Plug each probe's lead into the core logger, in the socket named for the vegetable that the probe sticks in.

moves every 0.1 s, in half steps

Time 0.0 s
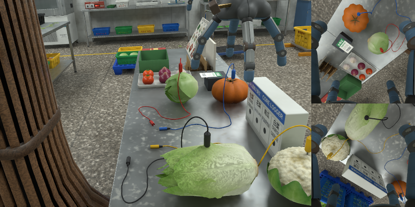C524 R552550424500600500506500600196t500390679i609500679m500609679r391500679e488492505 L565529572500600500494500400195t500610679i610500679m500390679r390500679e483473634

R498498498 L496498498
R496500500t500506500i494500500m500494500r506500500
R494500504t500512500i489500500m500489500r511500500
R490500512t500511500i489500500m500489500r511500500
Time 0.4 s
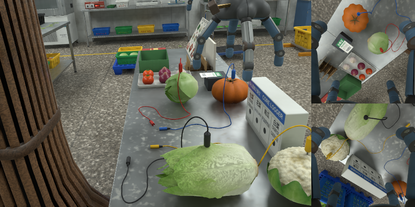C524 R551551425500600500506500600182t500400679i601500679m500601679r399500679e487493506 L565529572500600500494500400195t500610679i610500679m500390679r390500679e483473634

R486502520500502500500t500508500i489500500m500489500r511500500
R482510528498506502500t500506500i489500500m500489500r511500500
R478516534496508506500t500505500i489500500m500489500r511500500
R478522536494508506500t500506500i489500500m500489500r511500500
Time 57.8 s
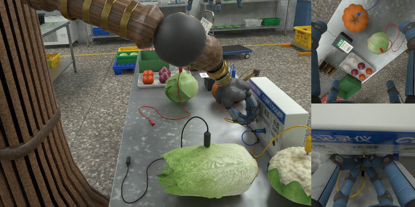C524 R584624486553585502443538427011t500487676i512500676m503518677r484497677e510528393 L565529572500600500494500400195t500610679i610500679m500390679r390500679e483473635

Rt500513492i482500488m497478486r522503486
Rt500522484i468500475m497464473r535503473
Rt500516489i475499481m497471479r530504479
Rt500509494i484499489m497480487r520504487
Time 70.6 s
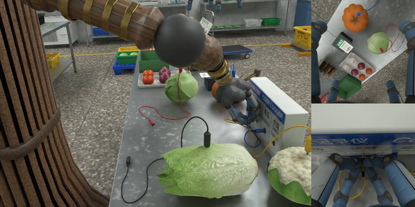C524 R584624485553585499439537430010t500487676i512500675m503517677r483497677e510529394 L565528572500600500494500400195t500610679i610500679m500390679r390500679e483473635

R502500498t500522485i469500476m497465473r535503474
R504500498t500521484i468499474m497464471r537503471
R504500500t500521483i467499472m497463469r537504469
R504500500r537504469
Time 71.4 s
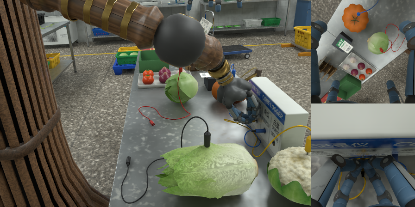C524 R585624486553585499439537430002t500492673i508502673m503514675r486496675e511529395 L565528572500600500494500400195t500610679i610500679m500390679r390500679e483473634

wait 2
Rt500519485i469499474
Rt500514489i476499481m496470477r530505477
Rt500509493i483500488m496478484r523505484
Rt500503497i491500494m496485490r515505490
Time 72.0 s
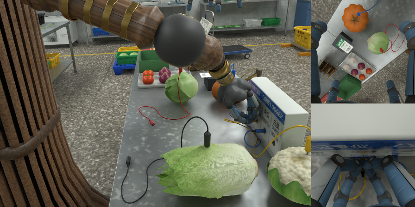C524 R585624486553585499439537430003t500491673i508502673m503514675r486496676e511529395 L565528572500600500494500400195t500610679i610500679m500390679r390500679e483473635

Rt500498500i499501499m496494496r506505496
Rt500492503i508501504m495503501r498505501
R498500498t500492503i509502504m495504501r496505501
Rr498504501
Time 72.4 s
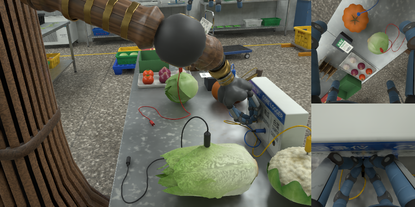C524 R586624486553585499439537430014t500484676i514502676m501517676r484498676e511529395 L565529572500600500494500400195t500610679i610500679m500390679r390500679e483473635

Rt500502500i498500499m497495498r505503498
R496498498500500496500t500501500i499499499m498498499r502503499
R498498498500500492500t500494501i507498501m498506501r494503501
R496498498500500482500t500487502i514499503m498512502r487503502
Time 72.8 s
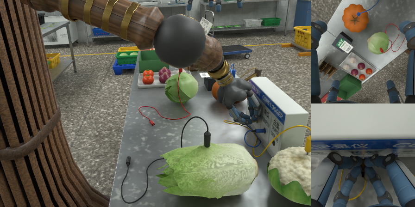C524 R586624486555583499440539430017t500482676i516502676m501518676r483498676e510529395 L565529572500600500494500400195t500610679i610500679m500390679r390500679e483473635

R494498498500498468500i514499504m498512503r487502503
R492502496499498456500t500491502i512498503m499510502r490501502
R490506496501498450500t500492503i508498502m500503501r496500501
R488514498501498446500i506497502r499500500
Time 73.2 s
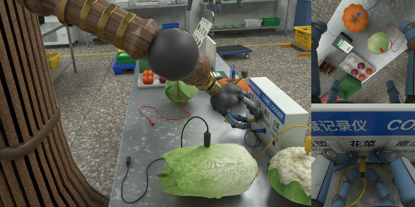C524 R585624485577564500455555429039t500472678i530501679m499530679r470500679e506537393 L565528572500600500494500400195t500610679i610500679m500390679r390500679e483473635

R488518500499498446500t500500501i496499499m501495498r505500498
R488518500499498456500t500513494i479500490m501481490r520500490
R488514500502498470500t500525486i463501478m500467479r534500479
R492506500502500484500t500501501i501500502m500502503r498500503
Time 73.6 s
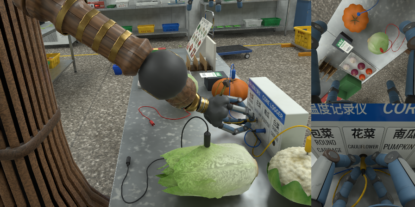C524 R583627485593536501475566429012t500483673i514500672m500515671r485499672e501548396 L565529572500600500494500400195t500610679i610500679m500390679r390500679e483473635

R498500498500500494500t500490506i513500507m500514507r486501507
Rt500500501i495501498m500496499r505501498
Rt500519489i472500482m500472482r529500482
Rt500498502i504500503m500504503r496500503
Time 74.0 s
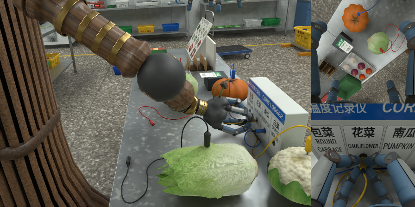C524 R584627485594534501477567429010t500484673i514499672m501514672r485499673e500549397 L565528572500600500494500400195t500610679i610500679m500390679r390500679e483473635

Rt500491505i510501506m499510506r491501505
Rt500504498i492501496m499492496r509501495
R500500498t500522487i470500480m500470480r531500480
Rt500528481i461500470m500462470r538500470
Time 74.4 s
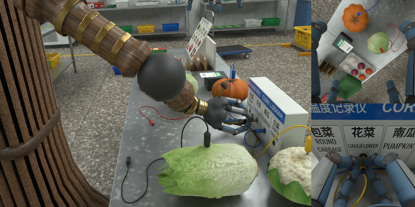C524 R584627485594534501477567429009t500485674i514500674m500514673r486499673e500549397 L565529572500600500494500400195t500610679i610500679m500390679r390500679e483473635

Rt500522485i466500474m500468475r533501474
hold
hold
R500500498
R504500500m500468475
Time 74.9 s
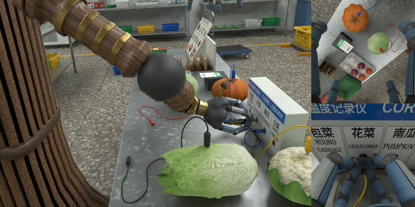C524 R584627485594534501477567429008t500486673i514500673m500513673r486499673e500549397 L565528572500600500494500400195t500610679i610500679m500390679r390500679e483473635

R512500500
R518500498
R524500498
R530500498
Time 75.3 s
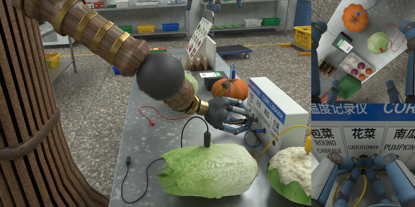C524 R585627486594534501477567429007t500487673i513500673m500513673r486500673e501549398 L565528572500600500494500400195t500610679i610500679m500390679r390500679e483473634

R534500498
R536500497
R528498498
R526498498
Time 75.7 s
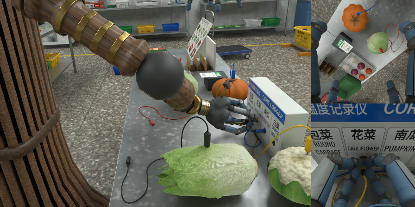C524 R586627486594534501477567429007t500487673i513501673m499514673r486500673e501549398 L565528572500600500494500400195t500610679i610500679m500390679r390500679e483473634

R516498498
R506498496
R500498498
R496498498
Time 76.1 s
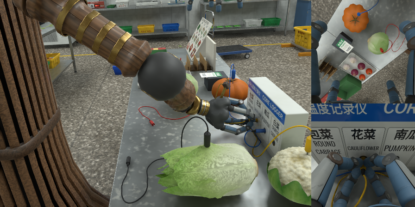C524 R586627486594534501477567429007t500487673i513500673m500514673r486500673e501549398 L566529572500600500494500400195t500610679i610500679m500390679r390500679e483473634

R496498498
Rt500520486i468500475m500468475r532500475
R498498500t500512492i478500484m500478484r522500484
Rt500495501i500500498m500500498r501500498
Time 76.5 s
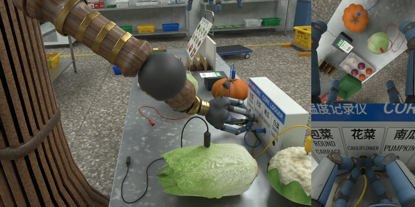C524 R585627485594534501477567429008t500486673i514500673m500514674r486499673e501549398 L565528572500600500494500400195t500610679i610500679m500390679r390500679e483473635

Rt500483505i516500505m500516505r484501505
Rt500482506i519500506m500519506r481501506
R496498498t500486505i519500506m500518506r482501506
R494498498t500495501i508500502m500508502r492500502
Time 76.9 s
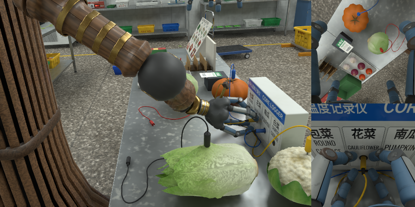C524 R585627486594534501477567429045t500468679i533500679m500532679r468500679e501549397 L565529572500600500494500400195t500610679i610500679m500390679r390500679e483473635

R494498498t500499500i501500500m500501500r499500500
R494498498t500501500
R492498498t500501500
R492498498
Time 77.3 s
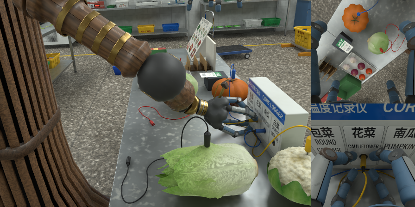C524 R584627486594534501477567429044t500468679i532500679m500532679r468500679e500549397 L565529572500600500494500400195t500610679i610500679m500390679r390500679e483473635

hold
hold
hold
R490492498
R478486500
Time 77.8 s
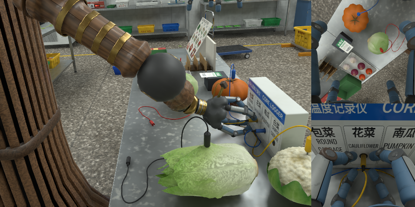C524 R582626486594534501477566429044t500468679i532500679m500532679r468500679e500549397 L565529572500600500494500400195t500610679i610500679m500390679r390500679e483473635

R462478507500502504500
R444470515500504510500
R428466525500510520500
R418468531500516528500t500503500i497500500m500497500r503500500
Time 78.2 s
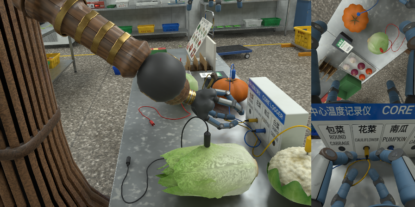C524 R569621490589545497466563431044t500468679i532500679m500532679r468500679e500548395 L565528572500600500494500400195t500610679i610500679m500390679r390500679e483473635

R414472535502524532500t500505500i495500500m500495500r505500500
R416478533504530532500t500505500i495500500m500495500r505500500
R416482533506532532500t500504500i495500500m500495500r505500500
R414484531506534530500t500508496i489500495m500489495r511500495
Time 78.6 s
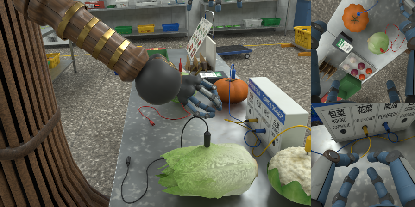C524 R551617497574565482438554443032t500474679i526500679m500526679r474500679e498554405 L565529572500600500494500400195t500610679i610500679m500390679r390500679e483473635

R412486533506536528500t500502500i498500500m500498500r502500500
R416490533508536524500
R432494527506528516500t500497502
R450496519504520510500e493514544
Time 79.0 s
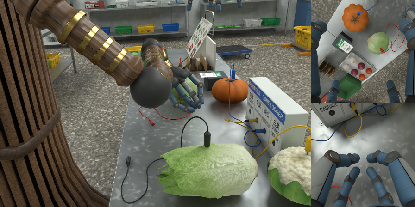C524 R534615503557577470419546462029t500476679i524500679m500524679r476500679e494563418 L565529572500600500494500400195t500610679i610500679m500390679r390500679e483473634

R460498517504518508500e529470538
R462498517504518506500e555436539
R452496521504522508500e559422551
R430496533506530510500e551422571
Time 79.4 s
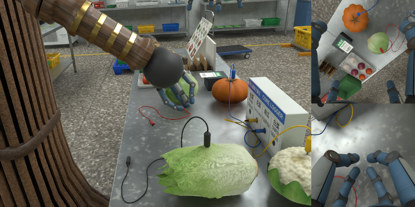C524 R524615507548580465412543477030t500475679i525500679m500524679r475500679e502553427 L566529572500600500494500400195t500610679i610500679m500390679r390500679e483473634

R415496543506536510500e535432586
R409498547506540508500e517450592
R409502549504540506500e503464592
R411504551504540504500e491476592
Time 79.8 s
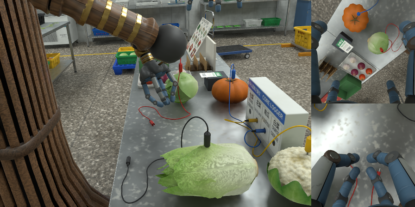C524 R504616518534583456408539505030t500475679i525500679m500524679r475500679e507541446 L565529572500600500494500400195t500610679i610500679m500390679r390500679e483473634

R415508551502538504500e485480588
R421512549502536502500e485472586
R433516543502530502500e489466576
R448518531502524502500e491474556
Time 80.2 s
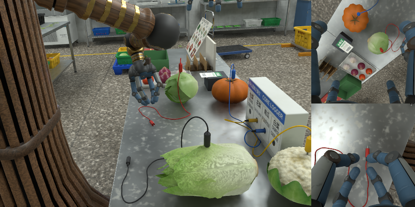C524 R488619528521584450412539528030t500475679i525500679m500525679r475500679e504536465 L565529572500600500494500400195t500610679i610500679m500390679r390500679e483473634

R464520517502516502500e492484534
R482518502e498488514
R494514494502502502500e502490504
hold
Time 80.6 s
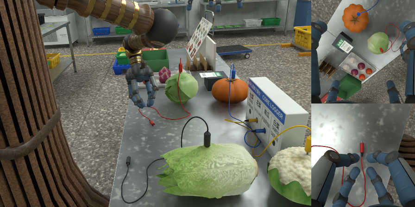C524 R485623528518584449413538533030t500475679i525500679m500525679r475500679e503533469 L565528572500600500494500400195t500610679i610500679m500390679r390500679e483473634

R500500498502500500500
hold
hold
R504508484t500502499i498500499m500498499r502500499e508488494
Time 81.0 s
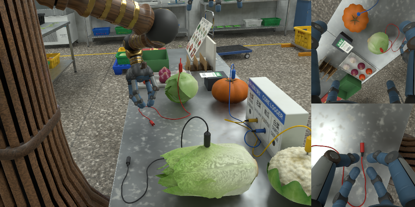C524 R485623528518585450413538533030t500475679i525500679m500524679r475500679e503533469 L565529572500600500494500400195t500610679i610500679m500390679r390500679e483473634

R512520466500498500500t500505498i494500497m500494497r506500497e518472488
R519526452t500501499i499500499m500498499r502500499e526462482
R521530446500498500500t500503499i496500498m500496498r504500498e524472474
R515536456500498502500t500503499i496500498m500496498r504500498e512498474
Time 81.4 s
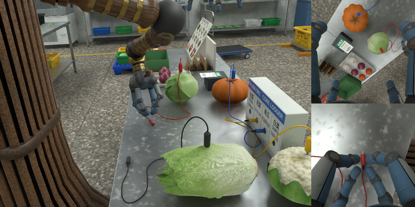C524 R489630518519585450413538531022t500479677i521500677m500520677r480500677e508526465 L566529572500600500494500400195t500610679i610500679m500390679r390500679e483473634

R508538472t500503499e500514484
R502532488i497500499m500497499r503500499
R500522496
R498516500t500497502i505500503m500505503r495500503
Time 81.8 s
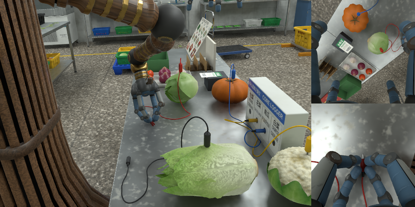C524 R490636516518585450412537531017t500481677i517500675m501517676r483499676e507529463 L565528572500600500494500400195t500610679i610500679m500390679r390500679e483473634

R498514498t500498501i503500502m499503502r497501502
Rt500497502i505500503m499506503r494501503
Rm498505503r495502503
Rm498506503
Rt500503500i498500501
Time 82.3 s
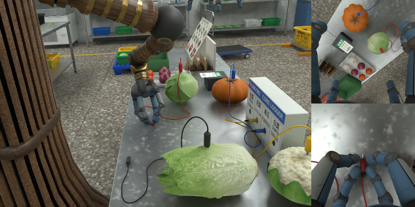C524 R490637516519585450413537531023t500477679i523500679m501520677r480498677e507530463 L565529572500600500494500400195t500610679i610500679m500390679r390500679e483473634

R498504498t500505500i496500500m498504502r496502502
R496504500t500505500i495500500
Rt500501499i497500498m498500500r500502500
Rt500502497i495500496m498496498r504502498
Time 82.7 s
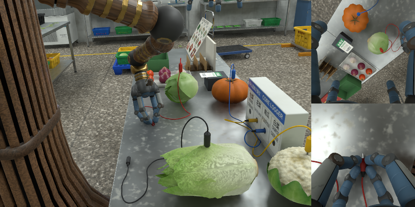C524 R490637516519585450413537531017t500482678i518500678m502519677r481498677e507530463 L565529572500600500494500400195t500610679i610500679m500390679r390500679e483473634

Ri495500497
R498502498t500503499i496500498m498496499r504502499
Rt500502500
hold
Rr503503499
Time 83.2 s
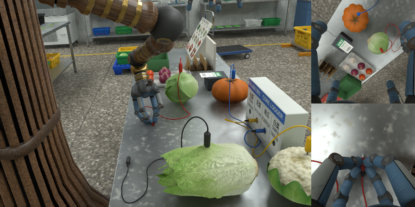C524 R490638516518585450412537531012t500485676i513500675m503517676r483497676e507530463 L565529572500600500494500400195t500610679i610500679m500390679r390500679e483473634

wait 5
R498494498
R498486498
R498478498
R498474498
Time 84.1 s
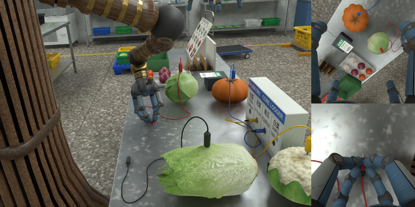C524 R490635516518585450412537531013t500485676i513500675m503517677r483497677e507529463 L565529572500600500494500400195t500610679i610500679m500390679r390500679e483473634

R498468498
R498464498e510478500
R498468498
R498476498
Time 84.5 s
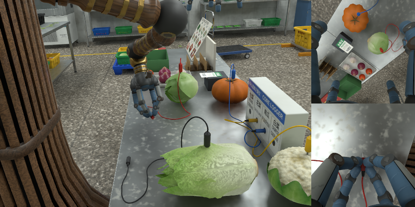C524 R490629516519585451412537531013t500485676i513500675m503517677r483497677e509525462 L565529572500600500494500400195t500610679i610500679m500390679r390500679e483473634

R500486498
hold
hold
hold
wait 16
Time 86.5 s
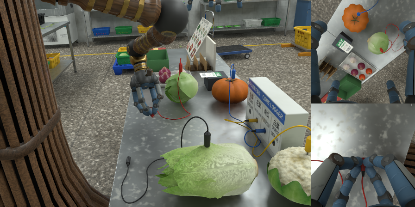C524 R490627516518585450412537531013t500485676i513500675m503517677r483497677e510525462 L565529572500600500494500400195t500610679i610500679m500390679r390500679e483473634

R504488498500498500500
R512480494500492500500
R534476490502482498500
R556476483500474498500
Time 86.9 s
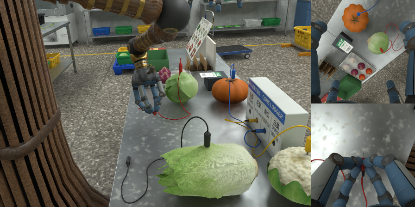C524 R494624515522585452411538525013t500485676i513500675m503517677r483497677e512521460 L565529572500600500494500400195t500610679i610500679m500390679r390500679e483473634

R574478483500466500500e522454476
R582486485500458500500e522450472
R586488487500456500500e520454470
R584490489500456500500e518460470
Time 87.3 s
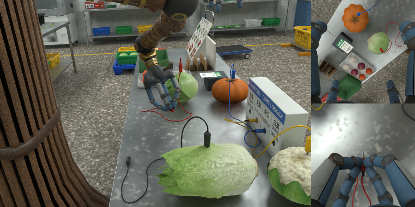C524 R513620513535585460407537497013t500485676i513500675m503517677r483497677e516511453 L565529572500600500494500400195t500610679i610500679m500390679r390500679e483473634

R584494493500456498500e516462470
R582496497502456498500e514464470
R580496499502454500500
R580498499502454500500
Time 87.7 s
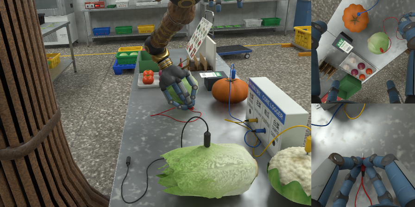C524 R532620513546585474414537466013t500485676i513500675m503517677r483497677e520502446 L565529572500600500494500400195t500610679i610500679m500390679r390500679e483473634

R578502501502454498500
R580502499502454498500e509470460
R584504495502454500500e507474462
R588506487502458500500e507496438
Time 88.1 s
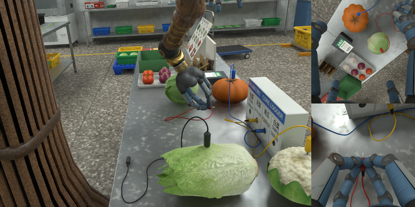C524 R551621513553585492431537438013t500485676i513500675m503517677r483497677e522496437 L565529572500600500494500400195t500610679i610500679m500390679r390500679e483473634

R590508477502470500500e503522430
R586510467502482500500
R580506469
R566506475502498500500
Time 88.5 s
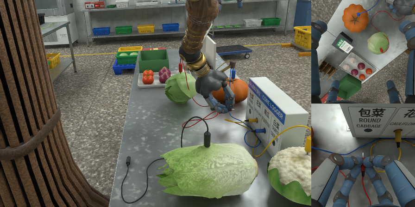C524 R570623508553585500441537428013t500485676i513500675m503517677r483497677e522498426 L565529572500600500494500400195t500610679i610500679m500390679r390500679e483472635

R554502483e498522480
R542502491502500498500e496536480
R526502494e496528488
R516498494
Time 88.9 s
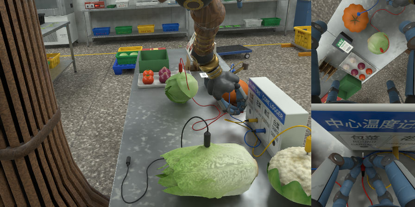C524 R580624506553585501441537428013t500485676i513500675m503517677r483497677e522503422 L565528572500600500494500400195t500610679i610500679m500390679r390500679e483473635

R506498498
hold
hold
hold
hold
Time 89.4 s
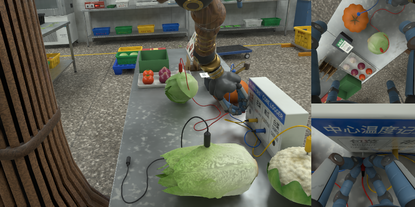C524 R581624506553584501442538428013t500485676i513500675m503517677r483497677e522503422 L565529572500600500494500400195t500610679i610500679m500390679r390500679e483473635

hold
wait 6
R502498498
R508498498500502502500
R508498498
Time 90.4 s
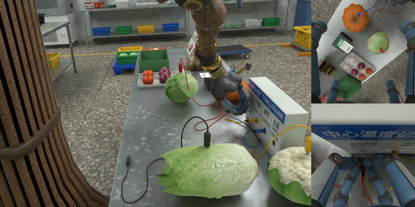C524 R583624505553585501441537429013t500485676i513500675m503517677r483497677e522503423 L565529572500600500494500400195t500610679i610500679m500390679r390500679e483473635

R506498500
R504498498
R502498498
hold
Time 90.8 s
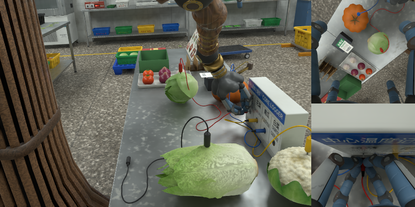C524 R584624506553585501441537429013t500485676i513500675m503517677r483497677e522503423 L565529572500600500494500400195t500610679i610500679m500390679r390500679e483473635

hold
R498498498
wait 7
R500498498
Rt500507496i490500494m497486492r514503492
R502500498t500517489i476500483m497472481r528503481
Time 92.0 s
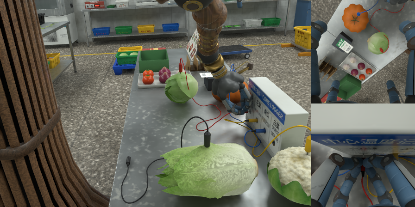C524 R584624506553585501441537429008t500488675i510500674m503516676r484496676e522504423 L565529572500600500494500400195t500610679i610500679m500390679r390500679e483473635

Rt500524482i466500472m497461469r538503469
R502500498t500517488i474499480m497469477r531504477
R504500498t500510493i483499488m497478485r523504485
R504500498t500504497i491500495m497486491r515505491
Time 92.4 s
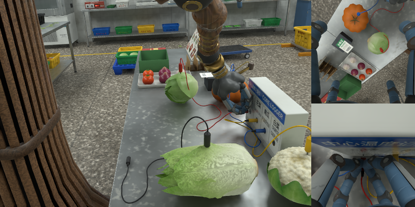C524 R585624506553585501441537429004t500490674i508501672m503514675r486496675e522504423 L565528572500600500494500400195t500610679i610500679m500390679r390500679e483473635

R504500498t500498500i499500500m496495496r506505496
Rt500493503i508501504m496503501r497505501
Rt500493504i509501505m496504502r496505502
Rt500495502m497503501
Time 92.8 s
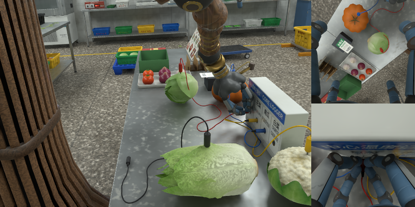C524 R585624506553585501441537429016t500483677i515502676m501518677r483498677e522504424 L565529572500600500494500400195t500610679i610500679m500390679r390500679e483473635

Rt500509494i487500492m498485491r515503491
Rt500522485i470499477m499468477r531502477
Rt500526482i464499470m499462470r538502470
Rt500517488i474499480m497467475r533504475
